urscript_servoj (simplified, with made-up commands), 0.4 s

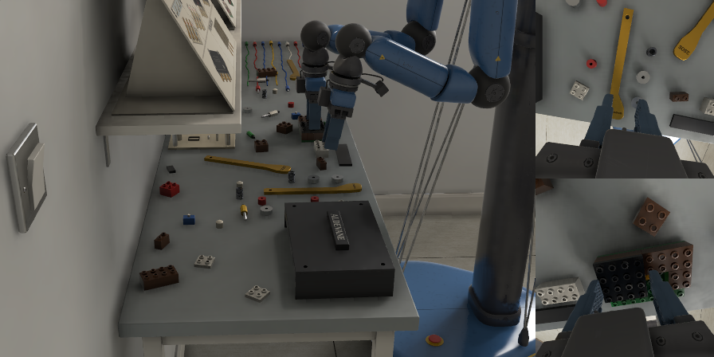R joints -24 0 105 0 -104 24, 404 -70 829, 1 0 -100, 1 -100 0, 63. L joints 4 -10 127 -1 -105 -4, 395 243 896, 19 4 -98, 0 -100 -4, 31. Torso joints 707. Base. Camera 575 1743 1505, -3 -91 -42, -100 3 -1
right: servoj([-0.4248, 0.0002, 1.8270, -0.0021, -1.8213, 0.4167])
right: rq_move(83)
left: servoj([0.0695, -0.1797, 2.2121, -0.0235, -1.8395, -0.0767])
left: rq_move(170)
set_torso([0.707])
set_base([0.000, 0.000, 0.0000])

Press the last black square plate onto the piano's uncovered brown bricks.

right: servoj([-0.2193, -0.0355, 2.0066, -0.0292, -1.8595, 0.2009])
left: servoj([0.2102, -0.1308, 2.2058, -0.0049, -1.8261, -0.2125])
set_base([0.000, 0.000, 0.0001])
